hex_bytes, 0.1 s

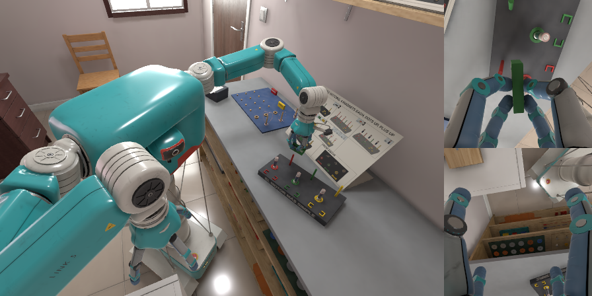R -108 422 161, 0 100 0, 53 0 85, 126, tips 0 -73 123, 72 0 123, 0 72 123, -72 0 123. L 310 570 602, -1 100 -8, 15 -8 -99, 16, tips 0 15 123, 16 0 123, 0 -15 123, -15 0 123. Base. Camera 745, 1 70 72, 100 -2 0

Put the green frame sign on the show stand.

8008008008008008000008008008008008008008008008008008008007B59008957CD7F689BFD0800800800800800800800800800800800800800800800
